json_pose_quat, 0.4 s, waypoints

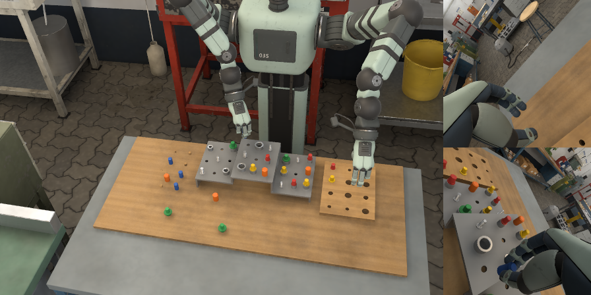R 390 -58 1001, -1 -1 -100, 88 47 -1, 7, tips 13 27 105, 20 46 105, 5 47 106, -8 35 49. L 572 302 1053, 0 -1 -100, -100 -9 0, 26, tips 12 -19 104, 20 -58 105, 5 -59 105, -8 -34 55. Base. Camera 1514 213 2103, -67 -21 -71, -23 97 -7
{"right": {"position": [0.390, -0.058, 1.001], "rotation": [0.001, -0.513, -0.858, 0.005], "gripper": 0.007, "thumb": [0.013, 0.027, 0.105], "index": [0.020, 0.046, 0.105], "middle": [0.005, 0.047, 0.106], "ring": [-0.008, 0.035, 0.049]}, "left": {"position": [0.572, 0.302, 1.053], "rotation": [0.002, 0.738, -0.675, 0.002], "gripper": 0.026, "thumb": [0.012, -0.019, 0.104], "index": [0.020, -0.058, 0.105], "middle": [0.005, -0.059, 0.105], "ring": [-0.008, -0.034, 0.055]}, "base": [0.000, 0.000, 0.000]}

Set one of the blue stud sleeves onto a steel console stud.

{"right": {"position": [0.390, 0.040, 1.007], "rotation": [0.002, -0.506, -0.862, 0.003], "gripper": 0.000, "thumb": [0.013, 0.032, 0.103], "index": [0.020, 0.045, 0.104], "middle": [0.005, 0.043, 0.104], "ring": [-0.008, 0.035, 0.050]}, "left": {"thumb": [0.013, -0.020, 0.105], "index": [0.020, -0.059, 0.105], "middle": [0.005, -0.058, 0.105]}}
